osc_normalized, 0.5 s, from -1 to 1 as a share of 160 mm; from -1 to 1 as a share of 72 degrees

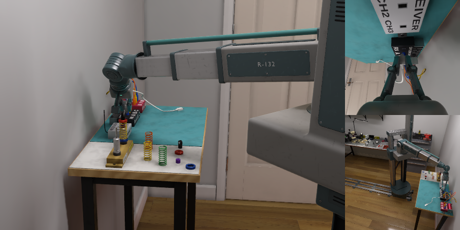R 818 140 77, 48 -43 -76, 68 73 2, 13. Base. Camera -562 971 550, 76 -57 -30, -60 -80 1

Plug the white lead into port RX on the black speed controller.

[0.012, 0.000, -0.034, -0.003, -0.008, -0.002, 1.00, 0.000, 0.000, 0.000]
